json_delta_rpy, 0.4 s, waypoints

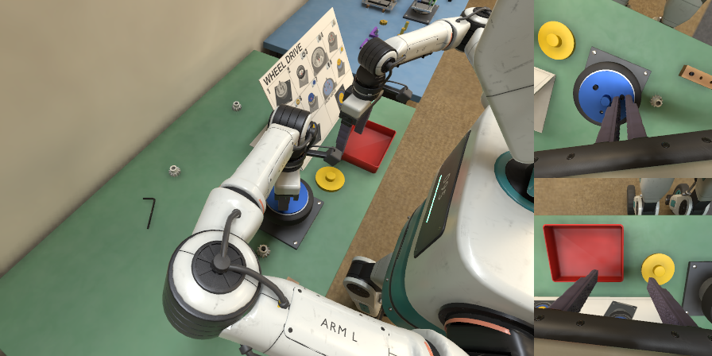R 340 -271 93, 0 0 -100, 17 98 0, 95. L 402 8 104, 0 0 -100, -48 88 -1, 11. Base. Camera 254 344 730, 28 -49 -82, -86 -50 0

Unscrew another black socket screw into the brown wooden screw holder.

{"right": {"rotation": {"roll": -0.1, "pitch": 0.0, "yaw": 0.0}}, "left": {"position": {"x": -8.0, "y": -14.5, "z": -0.1}, "rotation": {"roll": 0.1, "pitch": 0.1, "yaw": -0.1}}, "base": {"forward": 0.0, "left": 0.3, "turn_left": 0.0}}
